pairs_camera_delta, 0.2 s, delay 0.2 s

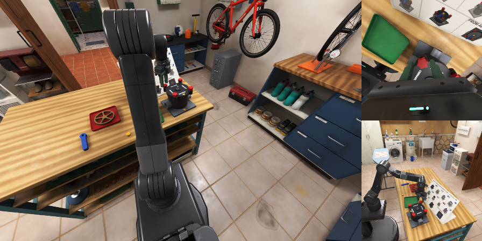R -105 -239 773, 0 67 74, 38 -68 62, 44. Base. Camera 586, 0 -67 -74

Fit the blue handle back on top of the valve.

position x=-67 y=+30 z=-41 rotation rx=+0.2 ry=-15.1 rz=-16.8 grip=-4
